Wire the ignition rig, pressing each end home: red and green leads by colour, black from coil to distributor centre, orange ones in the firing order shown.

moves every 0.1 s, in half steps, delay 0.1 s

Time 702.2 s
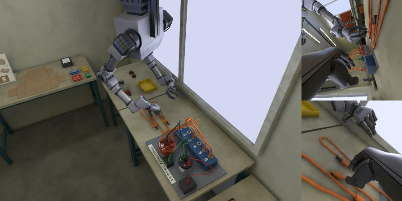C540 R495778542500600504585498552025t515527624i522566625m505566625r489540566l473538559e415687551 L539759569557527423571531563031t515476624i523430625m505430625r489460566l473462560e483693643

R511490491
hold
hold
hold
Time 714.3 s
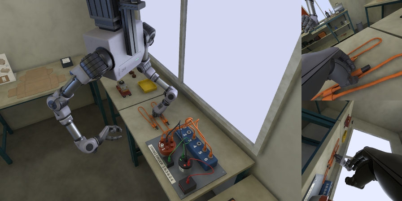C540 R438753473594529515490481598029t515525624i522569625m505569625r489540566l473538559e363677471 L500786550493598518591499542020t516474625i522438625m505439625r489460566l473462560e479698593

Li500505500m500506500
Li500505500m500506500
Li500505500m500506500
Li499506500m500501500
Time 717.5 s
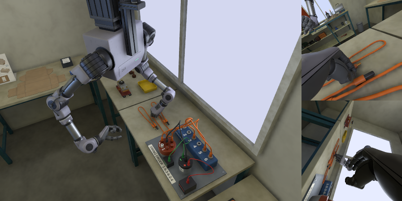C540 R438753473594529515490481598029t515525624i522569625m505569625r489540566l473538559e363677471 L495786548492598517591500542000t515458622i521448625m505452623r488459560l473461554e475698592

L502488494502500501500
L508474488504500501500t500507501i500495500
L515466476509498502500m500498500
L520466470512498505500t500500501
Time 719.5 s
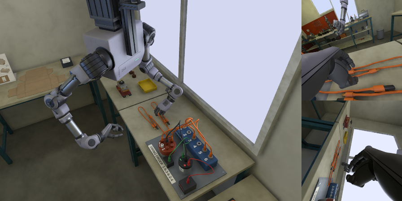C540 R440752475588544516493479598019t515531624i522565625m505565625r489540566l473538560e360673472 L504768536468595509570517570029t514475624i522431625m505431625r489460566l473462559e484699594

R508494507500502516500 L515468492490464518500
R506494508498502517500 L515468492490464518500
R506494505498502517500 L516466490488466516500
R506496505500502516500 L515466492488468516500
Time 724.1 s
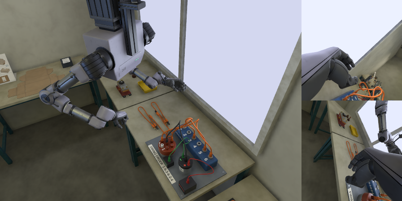C540 R443742482521597492530501595023t515528625i522566625m505566626r489540566l473538560e356666473 L541707525521507403403511479029t514475624i522431625m505431625r489460566l473462559e438680595

B501500524
B502500530
B503499534
B503499539
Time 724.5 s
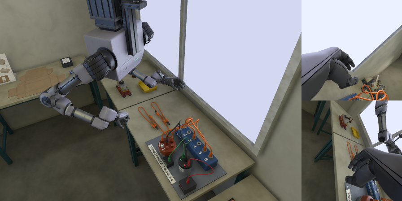C540 R445742482522597494524501597023t515528625i522566625m505566626r489540566l473538560e359666467 L540707531528507404404511473029t514475624i522431625m505431625r489460566l473462559e433680594

B503500543
B503500547
B503500551
B503499556
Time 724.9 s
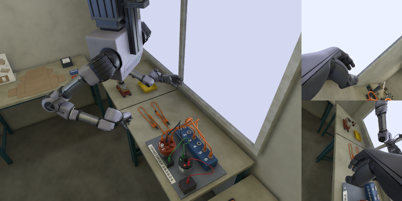C540 R450742481522597496514501599023t515528625i522566625m505566626r489540566l473538560e367666456 L539707539537507407408511464029t514475624i522431625m505431625r489460566l473462559e425680590

B504499561
B504500565
B504500567
B504500570
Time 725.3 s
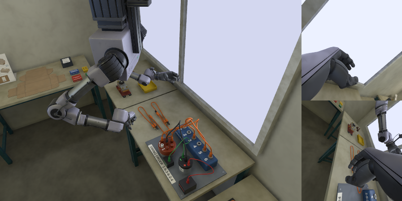C540 R458742480523597500496501600023t515528625i522566625m505566626r489540566l473538560e380666442 L535707554554507416416511447029t514475624i522431625m505431625r489460566l473462559e414680584

B505499573
B505499578
B505499579
R500500500502500501500 B505500582
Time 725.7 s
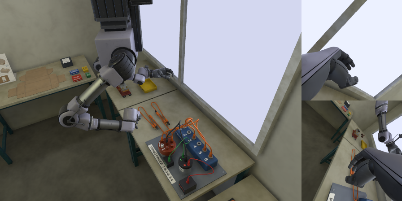C540 R467742481522597505475501597023t515528625i522566625m505566626r489540566l473538560e398666427 L526707570570507429429511431029t514475624i522431625m505431625r489460566l473462559e402680574

B506500584
B506500588
B506499588
B506499589
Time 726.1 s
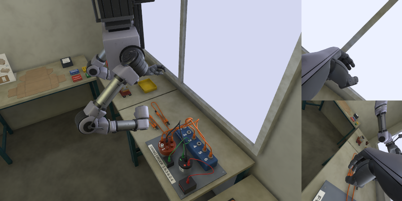C540 R476742485520598510453500588023t515528625i522566625m505566626r489540566l473538560e423667416 L513707585585507447447511416029t514475624i522431625m505431625r489460566l473462559e392680560

B506499589
B506500590
B506500593
B506500593
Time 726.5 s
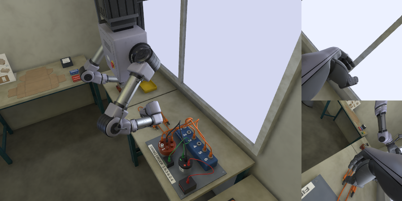C540 R485742491517598515432500573023t515528625i522566625m505566626r489540566l473538560e451667411 L496707598595507471470511405029t514475624i522431625m505431625r489460566l473462559e385680542

B506499594
B506499594
B506500593
B506500592
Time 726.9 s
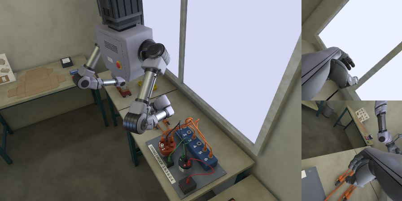C540 R492742500512598519415500553023t515528625i522566625m505566626r489540566l473538560e480667414 L475707605600507497496511401029t514475624i522431625m505431625r489460566l473462559e382680523

B506500590
B505499589
B505499588
B505500587
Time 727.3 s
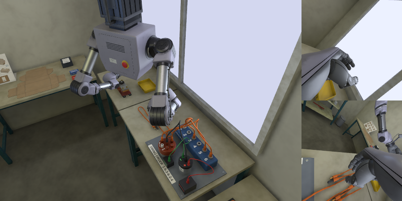C540 R497742510507598521404500529023t515528625i522566625m505566626r489540566l473538560e507667424 L453707607597507522522511403029t514475624i522431625m505431625r489460566l473462559e384680504

B506500583
B506500583
B505499580
B505499578
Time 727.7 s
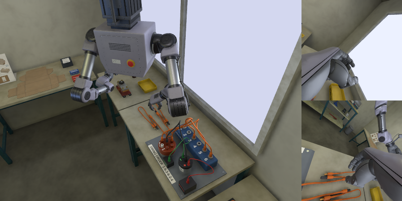C540 R499742520502598522400500506023t515528625i522566625m505566626r489540566l473538560e530667439 L433707604589507545544511411029t514475624i522431625m505431625r489460566l473462559e391680487

B505499574
B505500572
B504500568
B504500565
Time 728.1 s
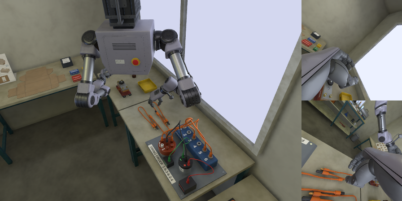C540 R499742528498598522401500487023t515528625i522566625m505566626r489540566l473538560e546667456 L418707598579507561560511421029t514475624i522431625m505431625r489460566l473462559e400680474

B504499560
B504499555
B503500552
B503500548
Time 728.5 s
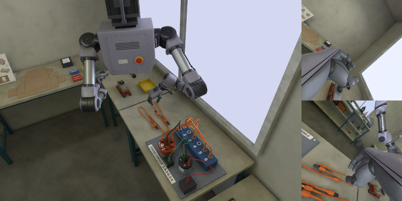C540 R497742537493598521405500467023t515528625i522566625m505566626r489540566l473538560e556667473 L404707589565507575575511434029t514475624i522431625m505431625r489460566l473462559e410680465

B503500543
B502499538
B502500534
B502500530
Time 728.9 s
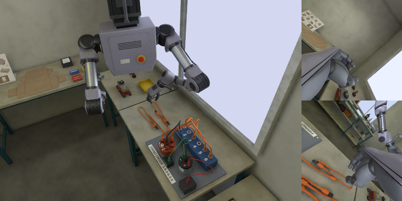C540 R495742541491598520410500457023t515528625i522566625m505566626r489540566l473538560e562667486 L397707583556507582582511443029t514475624i522431625m505431625r489460566l473462559e417680460

B502500525
B501500519
B501500514
B500500510
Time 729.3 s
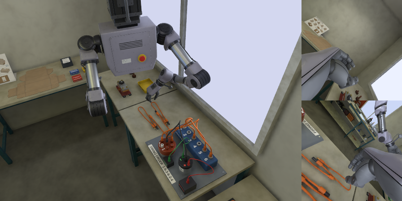C540 R493742544489598519414500449023t515528625i522566625m505566626r489540566l473538560e564667494 L392707577549507587586511451029t514475624i522431625m505431625r489460566l473462559e422680457

hold
hold
hold
hold
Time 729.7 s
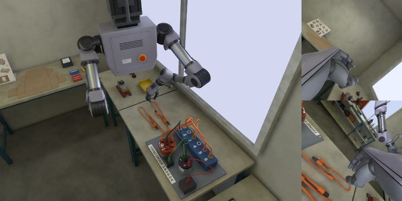C540 R493742545489598519415500448023t515528625i522566625m505566626r489540566l473538560e565667496 L391707576547507588587511452029t514475624i522431625m505431625r489460566l473462559e423680456

hold
R510516501497502497500
R523536501493504496500
R536554504490504494500
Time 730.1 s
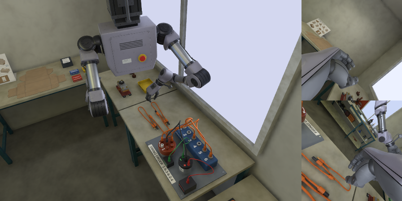C540 R493743545489598518415500448023t515528625i522566625m505566626r489540566l473538560e565667496 L391707576547507588587511452029t514475624i522431625m505431625r489460566l473462559e423680456

R544566504488506492500
R551574505487508491500
R556578503485510490500
R556578503485510490500
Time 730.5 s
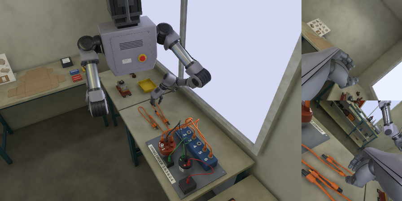C540 R502756545495599510412500452023t515528625i522566625m505566626r489540566l473538560e567670501 L391707576547507588587511452029t514475624i522431625m505431625r489460566l473462559e423680456

R548570499487510491500
R536558492488510492500
R526550485490510494500
R516540482490508497500
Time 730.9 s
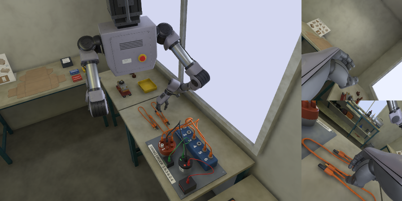C540 R512769545500600502410501457023t515528625i522566625m505566626r489540566l473538560e567675506 L391707576547507588587511452029t514475624i522431625m505431625r489460566l473462559e423680456

R509528484494506498500
R505516491
R502506494498500499500
hold
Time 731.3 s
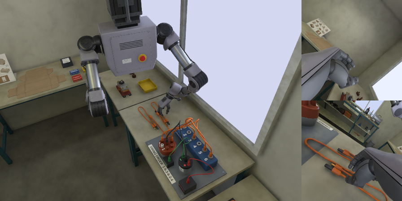C540 R515777541503600496407501462023t515528625i522566625m505566626r489540566l473538560e564677506 L391707576547507588587511452029t514475624i522431625m505431625r489460566l473462559e423680456

hold
hold
R512508486497502500500
R522518474496502499500
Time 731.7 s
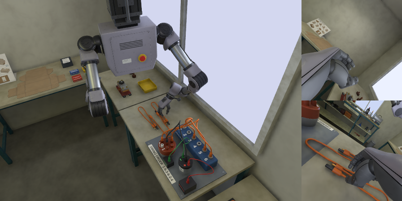C540 R515777541503600495408501462023t515528625i522566625m505566626r489540566l473538560e564677506 L391707576547507588587511452029t514475624i522431625m505431625r489460566l473462559e423680456

R522528474496502499500
R513532485
R505530494498500499500
R504524498
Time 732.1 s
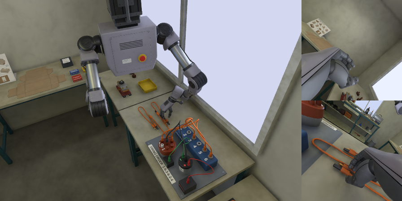C540 R519783537503600492407500463023t515528625i522566625m505566626r489540566l473538560e563677505 L391707576547507588587511452029t514475624i522431625m505431625r489460566l473462559e423680456

R506516502
R507514504
R507516504i500503501
R506518502t500503500m500498500
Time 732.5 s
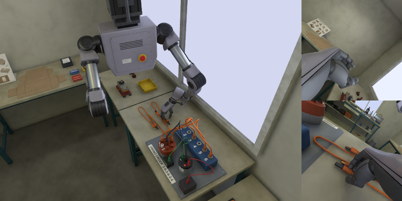C540 R520785537503600492407500463022t515528625i522564625m505566625r489540566l473538560e562679507 L391707576547507588587511452029t514475624i522431625m505431625r489460566l473462559e423680456

R502514501t500507500m500495500
Ri500501500m500495500
Rt500506500m500495500
Rt500506500m500495500
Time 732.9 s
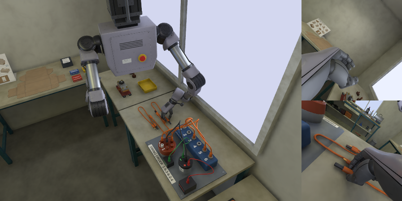C540 R520787537503600492407500463014t515534625i522564625m505562625r489540566l473538560e562680507 L391707576547507588587511452029t514475624i522431625m505431625r489460566l473462559e423680456

Rt500502499i500501500m500500501
Rt501515495i499493499m500494498r500500499l500500499
Rt503527488i499485496m500487494r500500497l500500497
Rt504535483i498481494m500483492
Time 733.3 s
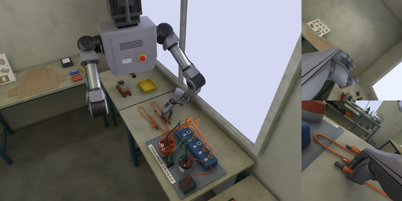C540 R520787537503600492407500463011t515537624i522564625m505561625r489540565l473538559e561680507 L391707576547507588587511452029t514475624i522431625m505431625r489460566l473462559e423680456

Rr500500497l500500498
Rr500500497l500500498
Rt505533483l500500498
Rm500483492r500500497l500500498
